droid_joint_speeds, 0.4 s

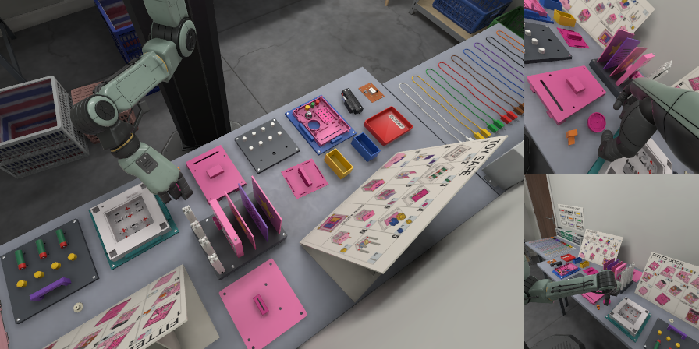R joints 29 -7 114 35 -92 -65, 444 -64 51, 0 -1 -100, 75 67 0, 33, tips 21 20 132, 21 92 134, 8 52 90, -13 49 79. Torso joints 713. Base. Camera 803 97 770, -44 10 -89, 19 98 1

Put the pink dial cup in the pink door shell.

[-0.02, -0.09, -0.06, -0.01, 0.14, -0.04, 0.72, 0.000, 0.000, 0.000, 0.000, 0.000, 0.000, 0.000, 0.000, 0.000, 0.000, 0.000, 0.000, 0.000, 0.000, 0.000, 0.000]
